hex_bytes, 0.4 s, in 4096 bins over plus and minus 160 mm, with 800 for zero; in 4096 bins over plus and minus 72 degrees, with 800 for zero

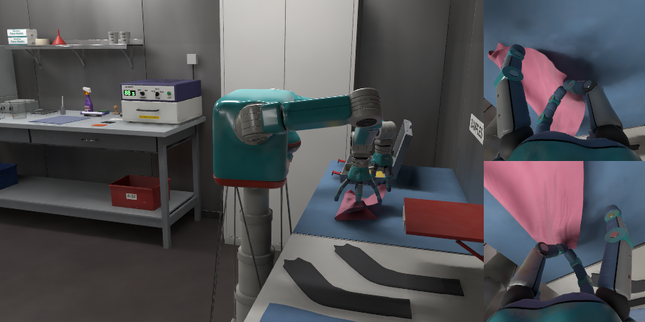R 412 539 1526, 0 100 0, -12 0 -99, 0, tips 0 -2 120, 76 0 122, 0 9 120, -75 0 122. L 545 534 1701, 1 100 0, 99 -1 12, 0, tips 0 7 121, 75 0 122, 0 -5 120, -76 0 121. Base. Camera 628, 0 25 97, 100 1 0

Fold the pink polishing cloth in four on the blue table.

7137CF4B77F67FE7A6FF28008008008008008008008008008008008008D06A248A7F97FD7CCFFF800800800800800800800800800800800800800800800
